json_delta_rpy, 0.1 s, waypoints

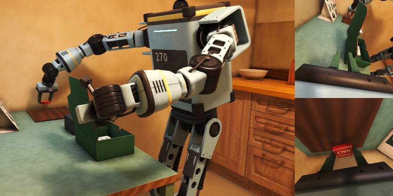R 512 -657 873, 10 -46 -88, 98 19 1, 54. L 566 231 979, -6 -90 -43, -100 2 9, 22. Base. Camera 849 1014 1205, -53 -83 -19, -84 54 2

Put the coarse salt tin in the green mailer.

{"right": {"position": {"x": -7.5, "y": 39.2, "z": 14.8}, "rotation": {"roll": 0.1, "pitch": 0.3, "yaw": 0.1}, "grip": 0.44}, "left": {"position": {"x": 0.0, "y": 0.4, "z": -0.8}, "rotation": {"roll": 0.0, "pitch": 0.0, "yaw": 0.1}}}
